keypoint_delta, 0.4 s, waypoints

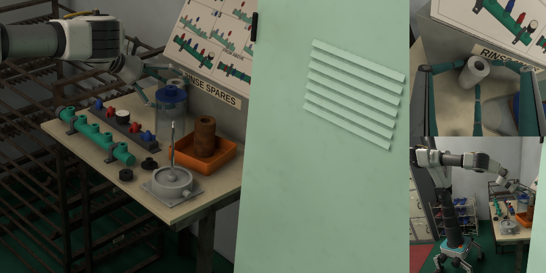R -45 872 1753, 77 54 35, 42 0 -91, 79, tips 0 -46 199, 39 23 199, -40 23 200. Base. Camera 951, 2 50 86, 100 -5 0

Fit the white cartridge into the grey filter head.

R499514500508500484493500517t500509500i492495501m509495500 B500500500
